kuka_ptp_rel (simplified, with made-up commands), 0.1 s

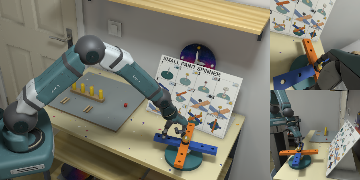R joints 0 42 97 14 0, 650 17 126, -17 0 -99, 99 0 -17, 50, tips 15 2 125, 17 90 126, 7 44 74. Torso joints 741. Camera 170 -995 1135, 23 78 -57, 96 -27 2

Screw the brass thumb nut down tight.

PTP_REL {A1 0.22, A2 0.73, A3 -1.46, A4 0.68, A5 0.17}
GRIP(53.4)
